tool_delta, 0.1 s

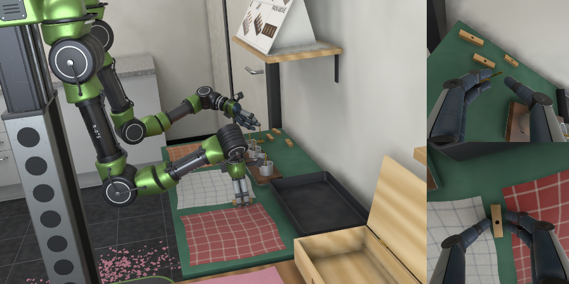R 22 677 1211, 9 100 0, 7 0 -100, 26, tips 0 -22 146, 12 21 146, -12 21 147. L 109 615 1701, 76 65 -8, 32 -48 -82, 21, tips 0 19 146, 12 -19 146, -12 -18 147. Base. Camera 695, -4 37 93, 100 10 0

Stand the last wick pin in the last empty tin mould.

R499500502500500500502t500499501i500500500m500501500 L500499508500500500501t500499500i500501501m500500500 B500500500
